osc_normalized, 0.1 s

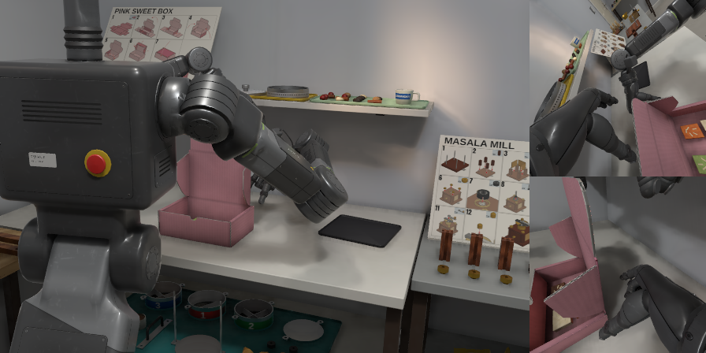R 508 -218 96, -30 48 -82, 85 53 0, 72, tips 15 -12 123, 15 106 124, 6 44 74, -10 40 66, -21 39 60. L 534 -170 271, 14 -4 -99, -9 99 -5, 96, tips 15 12 123, 21 -101 126, 4 -106 125, -12 -107 122, -28 -104 102. Base. Camera -905 -477 536, 95 15 -26, 16 -99 2

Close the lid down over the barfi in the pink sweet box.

[-0.002, 0.003, -0.002, 0.000, 0.000, 0.000, -0.50, 0.000, 0.000, 0.000, 0.000, 0.000, 0.000, 0.000, 0.000, 0.000, 0.000, 0.000, 0.000, 0.000, 0.000, 0.000, -0.006, 0.000, 0.005, 0.000, 0.000, 0.000, -1.00, 0.000, 0.000, 0.000, 0.000, 0.000, 0.000, 0.000, 0.000, 0.000, 0.000, 0.000, 0.000, 0.000, 0.000, 0.000, 0.000, 0.000, 0.000]
